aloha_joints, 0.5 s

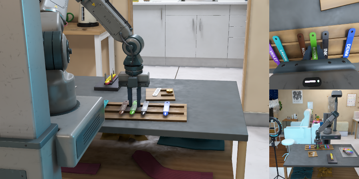R joints -17 53 -53 127 74 42 87, 407 -181 28, 0 0 -100, 4 -100 0, 19. Torso joints 566. Base. Camera -912 -427 508, 94 17 -30, 18 -98 -2
[-0.289, 0.931, -0.929, 2.219, 1.288, 0.731, 1.520, 0.17, 0.566, 0.000, 0.000, 0.000]

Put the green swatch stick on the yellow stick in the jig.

[-0.456, 0.903, -1.046, 2.101, 1.113, 0.859, 1.821, 0.09, 0.565, 0.000, 0.000, 0.000]
